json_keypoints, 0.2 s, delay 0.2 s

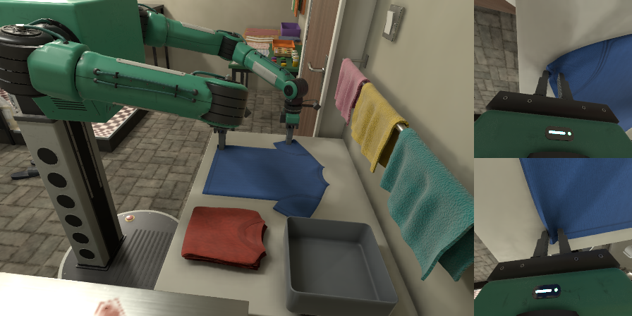R 408 146 13, 0 -7 -100, -1 -100 7, 20. L 666 225 13, 0 -7 -100, 0 -100 7, 20. Base. Camera 547 -779 571, -7 83 -55, 99 10 3
{"right": {"points": [408.1, 154.3, 133.1, 408.0, 165.8, 12.0, 407.8, 125.6, 14.9]}, "left": {"points": [665.5, 232.7, 133.2, 665.7, 204.8, 14.8, 665.5, 244.6, 12.2]}, "base": [0.0, 0.0, 0.000]}

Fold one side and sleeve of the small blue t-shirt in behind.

{"right": {"points": [408.2, 148.7, 131.4, 408.0, 155.6, 10.6, 407.8, 124.4, 12.8]}, "left": {"points": [665.5, 228.8, 131.1, 665.8, 204.7, 12.5, 665.6, 236.6, 10.3]}, "base": [0.1, 0.1, 0.001]}
